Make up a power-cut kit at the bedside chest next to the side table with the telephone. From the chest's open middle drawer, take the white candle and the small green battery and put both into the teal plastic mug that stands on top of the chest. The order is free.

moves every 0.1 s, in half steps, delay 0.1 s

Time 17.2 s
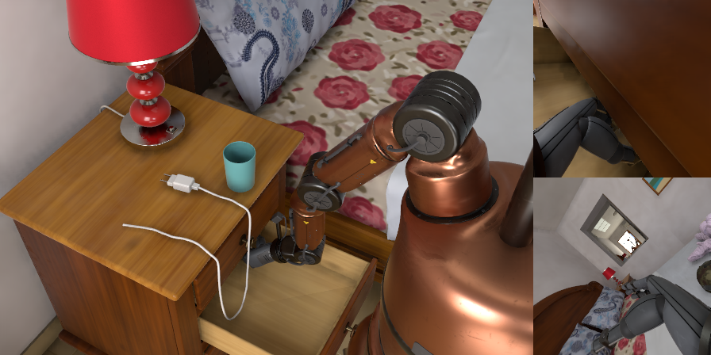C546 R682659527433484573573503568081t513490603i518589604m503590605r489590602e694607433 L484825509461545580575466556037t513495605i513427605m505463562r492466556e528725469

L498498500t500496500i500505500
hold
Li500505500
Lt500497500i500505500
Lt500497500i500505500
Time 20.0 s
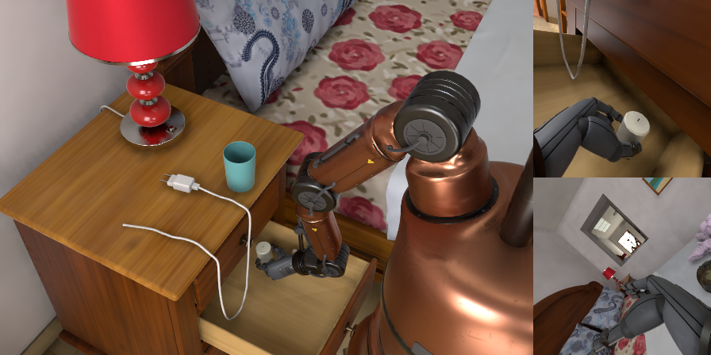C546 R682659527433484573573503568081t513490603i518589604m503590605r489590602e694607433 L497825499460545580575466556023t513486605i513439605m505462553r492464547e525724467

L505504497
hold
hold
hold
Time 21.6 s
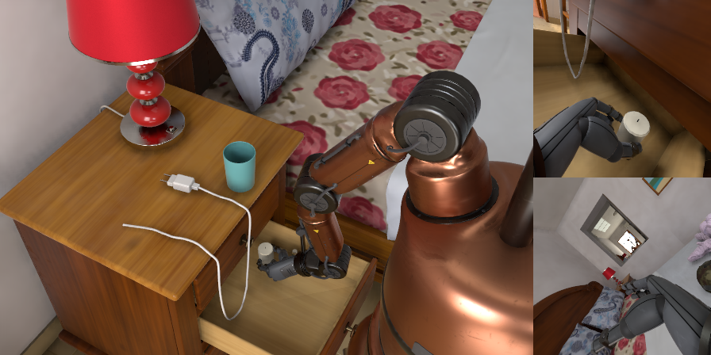C546 R682659527433484573573503568081t513490603i518589604m503590605r489590602e694607433 L498825498460544580576466556023t513486605i513439605m505462553r492464547e526724467

Lt500503500i500497500
Lt500505500i500494500
Lt500509500i500488500m500501504r500501504
Lt500507500i500491500m500502506r500502505
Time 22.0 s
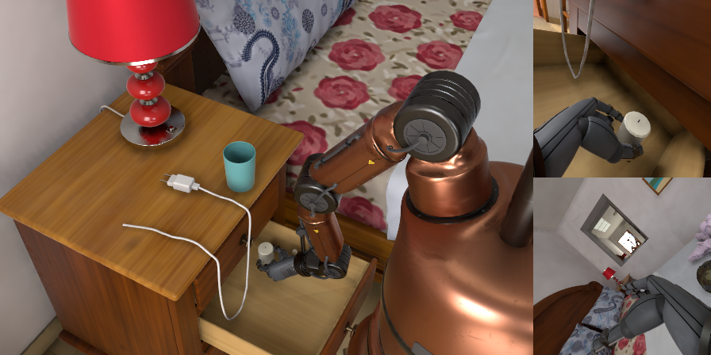C546 R682659527433484573573503568081t513490603i518589604m503590605r489590602e694607433 L498825498460545580576466556028t512490605i513436605m505462553r492464547e526724467

Lt500503500m500501507r500502507
L500498500t500501500i500497500m500500505
L500496498496500501500m500499504r500500503
L503494495488500499500r500500502
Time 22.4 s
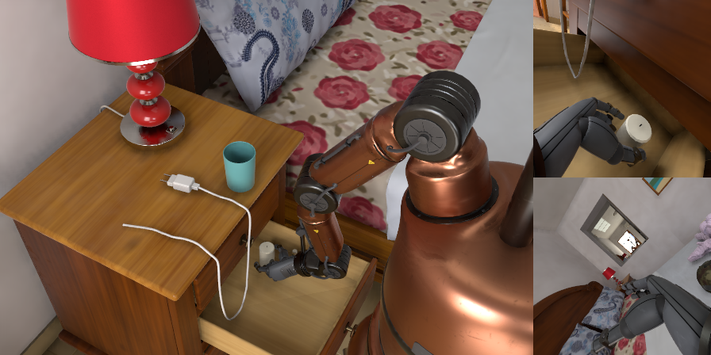C546 R682659527433484573573503568081t513490603i518589604m503590605r489590602e694607433 L498825498460545580576466556038t512496605i513427605m505464560r492467553e526724467

L505484495480500500500
L503476497475498501500
L500476502471500502500
L496480507467500503500
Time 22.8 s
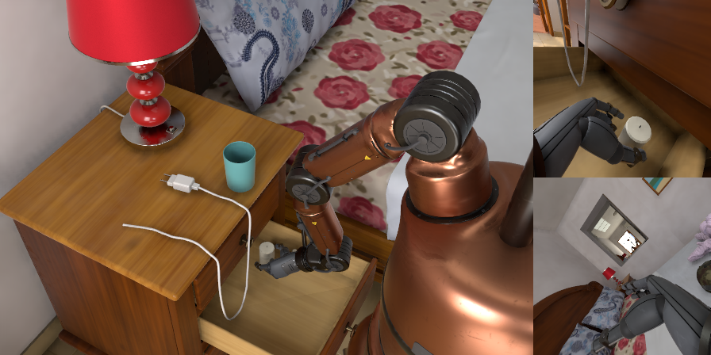C546 R682659527433484573573503568081t513490603i518589604m503590605r489590602e694607433 L499822497460555573575474560039t512496605i513425605m505463562r492467555e521720470

L495482511467500503500
L495484513469500501500
L493486513471500500500
L493488513475498501500
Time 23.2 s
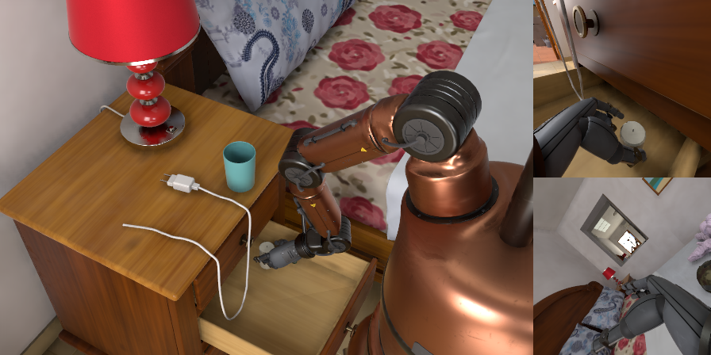C546 R682659527433484573573503568081t513490603i518589604m503590605r489590602e694607433 L498819498459568560576489564039t512496605i513425605m505463562r492467555e518715476

L496492509485498501500
L499494506492500500500
hold
L498498500498500502500
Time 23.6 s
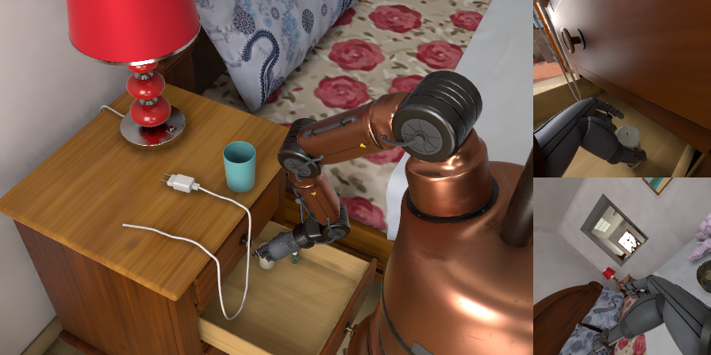C546 R682659527433484573573503568081t513490603i518589604m503590605r489590602e694607433 L497817500458577549576499566039t512496605i513425605m505463562r492467555e518712480

hold
hold
hold
L504504499i500501500
L509508496t500496500i500505500m500500499r500500499
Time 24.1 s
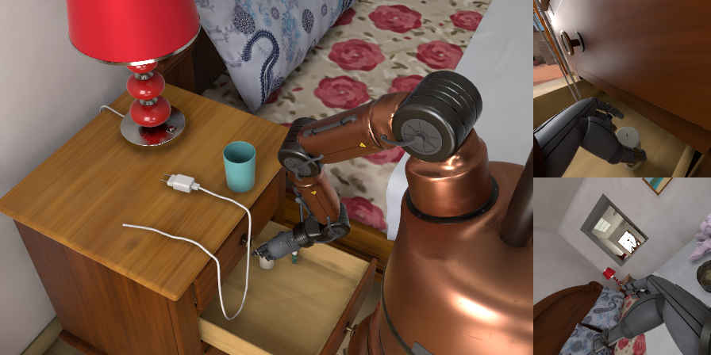C546 R682659527433484573573503568081t513490603i518589604m503590605r489590602e694607433 L497817500458577548576501565039t512496605i513425605m505463562r492467555e518712480

L509510496t500498500i500502500m500501500r500499500
L505510497t500495500i500505500
Lt501500500i500499500m500500501r500500501
Lt500501500
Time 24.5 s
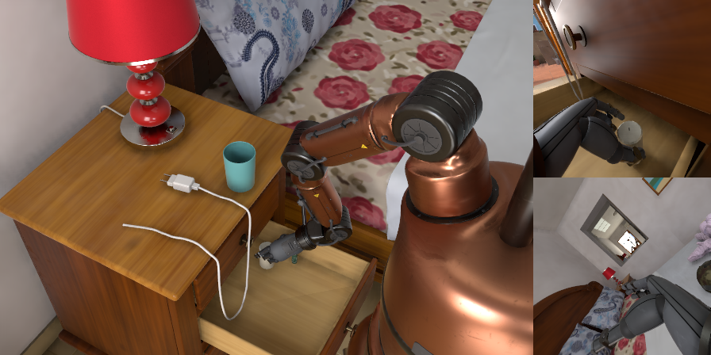C546 R682659527433484573573503568081t513490603i518589604m503590605r489590602e694607433 L498819499458577548576501566035t512494605i513429605m505464562r492466555e520714479

Lt500501500
Lt500496500i500505500
Lt500496500i500505500
Lt500496500
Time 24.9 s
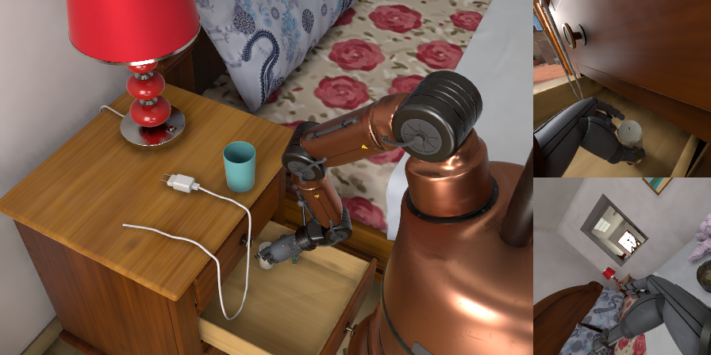C546 R682659527433484573573503568081t513490603i518589604m503590605r489590602e694607433 L498819499458577548576501565033t513492605i513430605m505463563r492466556e520714479

Lt500496500i500505500
Li500505500
Lt500496500i500505500
Lt500496500i500505500
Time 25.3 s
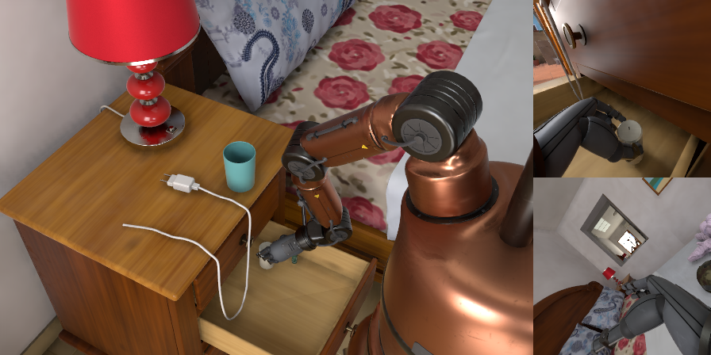C546 R682659527433484573573503568081t513490603i518589604m503590605r489590602e694607433 L498819499458577548576501565026t513488605i513436605m505463563r492466556e520714479

Lt500499500i500505500
Lt500498499i500503499
Lt500492499i501507499m500500498r500500498
Lt500485498i501512497m500500497
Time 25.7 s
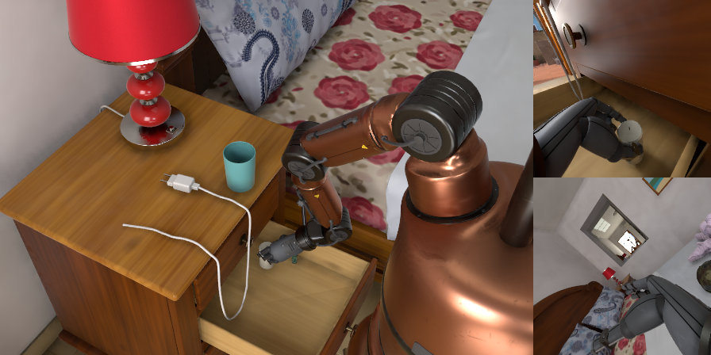C546 R682659527433484573573503568081t513490603i518589604m503590605r489590602e694607433 L498819499458577548576501566025t513488605i513439605m505463563r492466556e520714479

Lt501484498i502513497r500500497
Lt501484497i501515496m500500497
Lm500500497r500500498
Lr500500498
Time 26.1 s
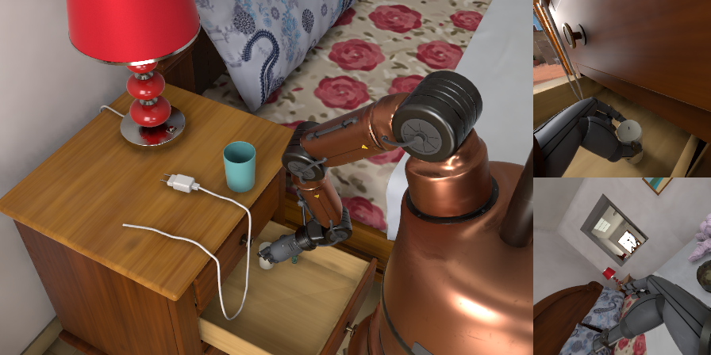C546 R682659527433484573573503568081t513490603i518589604m503590605r489590602e694607433 L498819499458577548576501566022t513486605i513439605m505463559r492466553e520714479

Li502515497m500500497r500500498
hold
L502494498m500500497r500500498
L509486496
L519470490502498498500
